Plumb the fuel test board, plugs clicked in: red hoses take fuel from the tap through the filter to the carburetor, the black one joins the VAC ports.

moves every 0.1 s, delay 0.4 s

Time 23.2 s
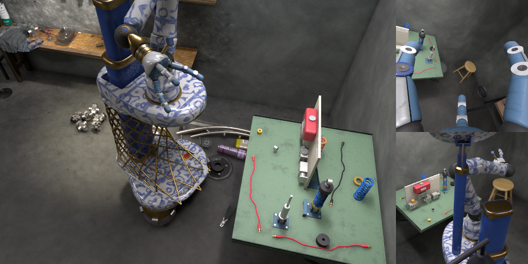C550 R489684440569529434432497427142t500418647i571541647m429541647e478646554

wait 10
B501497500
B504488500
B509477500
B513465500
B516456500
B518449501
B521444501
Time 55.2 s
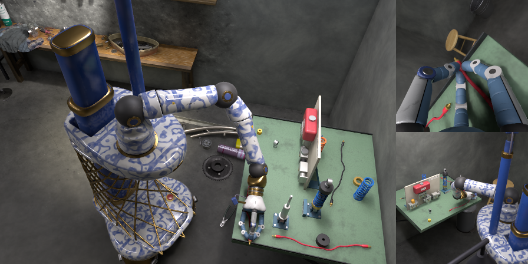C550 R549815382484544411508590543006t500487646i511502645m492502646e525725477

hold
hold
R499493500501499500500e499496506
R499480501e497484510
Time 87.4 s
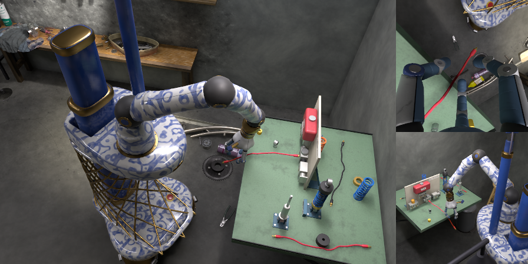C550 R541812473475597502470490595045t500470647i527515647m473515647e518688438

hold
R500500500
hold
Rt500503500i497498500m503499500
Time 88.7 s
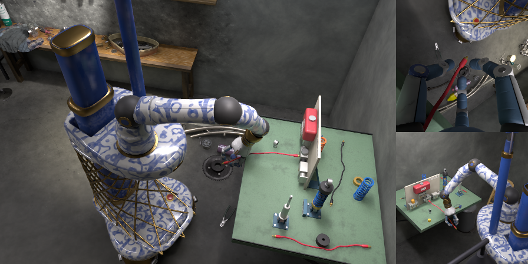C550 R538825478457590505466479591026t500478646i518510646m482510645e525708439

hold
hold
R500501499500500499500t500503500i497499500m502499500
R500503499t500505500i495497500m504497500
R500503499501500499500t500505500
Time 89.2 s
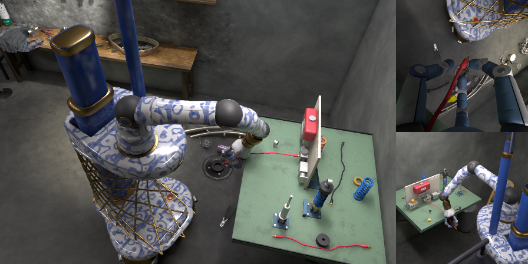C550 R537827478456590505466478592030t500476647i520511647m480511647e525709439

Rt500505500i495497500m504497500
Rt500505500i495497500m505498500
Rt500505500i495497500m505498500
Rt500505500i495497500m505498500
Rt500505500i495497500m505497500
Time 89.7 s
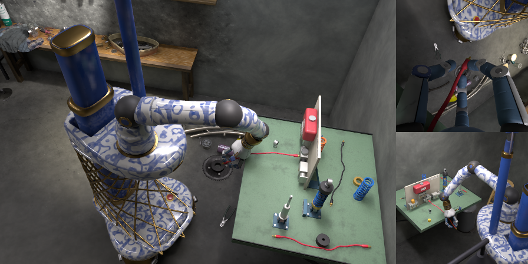C550 R537828478457590506466478592022t500481647i516509647m483510647e525709439

Rt500505500i495497500m505497500
Rt500505500i494497500m505497500
Rt500506499i498499499m506497499
Rt500507499m507496499
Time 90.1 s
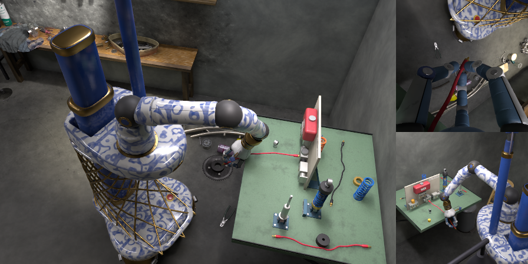C550 R538828478458590506466478591011t500486647i511506647m488507647e525709439

R499500500t500508498m503498498
R499498500t500508496i491495496m510494495
R500490500500501500500t500509495i489494495m511493493
R501480501500502500500
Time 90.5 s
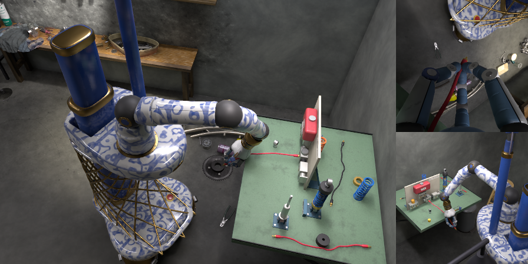C550 R538828478458590506466478591004t500490648i507504648m491506648e525709439

R503465503501507500500e492476489
R505456504501511500500e489471486
R504468502501508500500
hold
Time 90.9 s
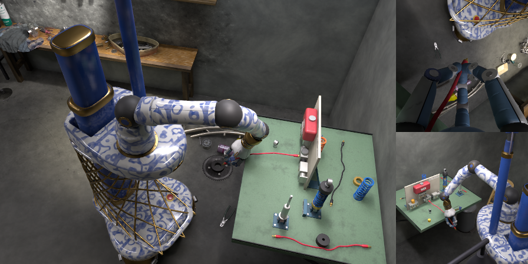C550 R537825478458590506467478592001t500491648i505503647m491506648e524706438

hold
hold
hold
R502492503500503500500
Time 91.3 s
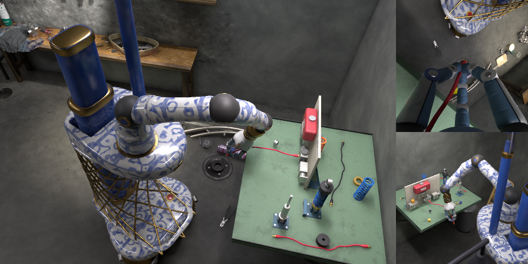C550 R539811479459591512477477595001t500491648i505503647m492506648e521697434

R504484505501508500500
R508479507502516501500
R512479509503524501500
R514483510503529500500
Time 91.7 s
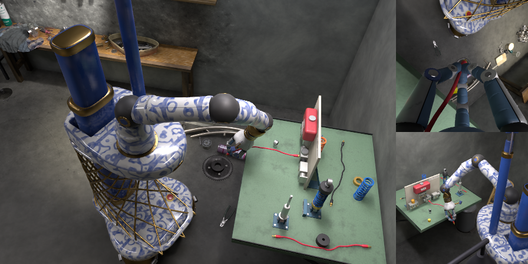C550 R539812479459590512477477594001t500491648i505503647m492506648e521697434

R514486510504531500500
R514489510504531499500
R514490509504531499500
R513491510504530499500
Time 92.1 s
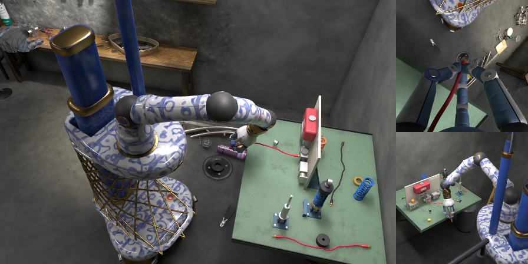C550 R543804483462589523499474597001t500491648i505503647m492506648e518693431

R514492510504530498500
R514493509504530498500
R514493509505530499500
R514494510505530499500
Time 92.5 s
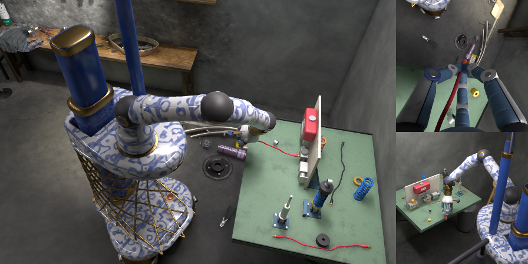C550 R550798488480588544547469583000t500491648i505503647m492506648e514687426

R515494510505530498500
R515495510505529497500
R516495510505529497500
R516496510506529498500
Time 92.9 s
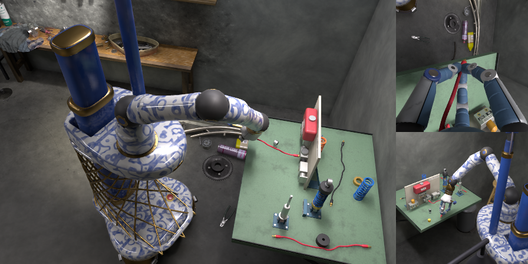C550 R556795492500585552574465557000t500491648i505503647m492506648e511684424

R517496510506530497500
R517497510506529496500
R517497511506528496500
R517498510506528495500
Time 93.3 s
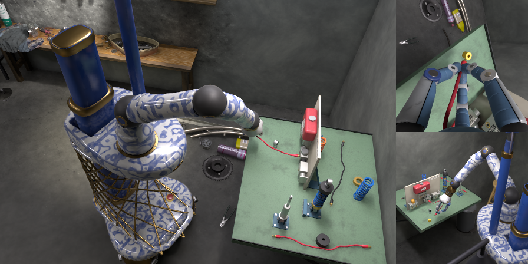C550 R564793496525581553590461517000t500491648i505503647m492506648e510680426

R517498510506528495500
R517499510507528494500
R518500510507528492500
R518501510506528491500
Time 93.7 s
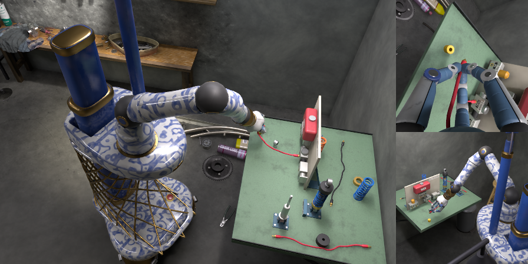C550 R573791500552575541585458469000t500491648i505503647m492506648e513682431

R518502510506527490500
R518505509506527489500
R518507508506527487500
R518511507506525485500
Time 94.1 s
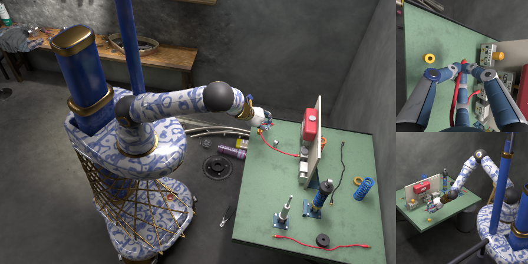C550 R580791503569568525565457438001t500491648i505503647m492506648e518688436

R519515505506523483500
R522520503505521483500
R522523502503518485500
R518521500501512490500
